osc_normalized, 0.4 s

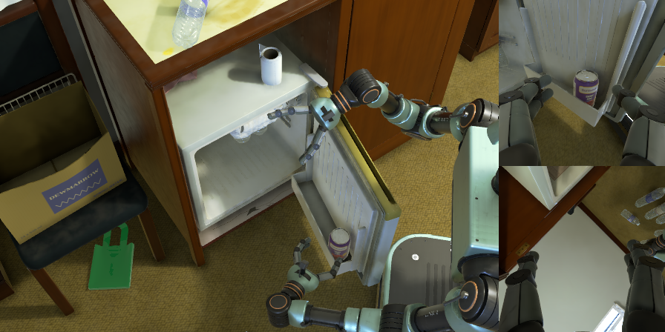R 550 -188 673, 75 53 -40, -63 36 -69, 126, tips 0 -75 146, 12 74 147, -12 74 147. L 425 -32 353, -37 -91 -19, -93 38 1, 89, tips 0 54 145, 12 -52 147, -12 -52 147. Camera 397 785 1937, 15 -56 -82, -98 -20 -5

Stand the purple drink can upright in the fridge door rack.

[0.000, 0.000, 0.000, 0.000, 0.000, 0.000, -1.00, 0.000, 0.000, 0.000, 0.000, 0.000, 0.000, 0.000, 0.000, 0.000, 0.101, 0.197, 0.199, 0.191, -0.067, 0.199, -0.41, 0.000, 0.000, 0.000, 0.000, 0.000, 0.000, 0.000, 0.000, 0.000]
